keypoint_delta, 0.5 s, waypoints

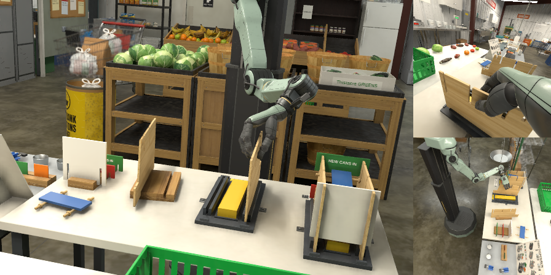R 186 442 1333, -7 90 -43, -100 -6 4, 0, tips 22 49 148, 27 70 147, 6 66 149, -16 78 146. Base. Camera 624, 2 29 96, 100 -7 0

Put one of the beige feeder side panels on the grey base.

R499509494501499500501499500t501526489i499484493m501489495r500500500 B500500500
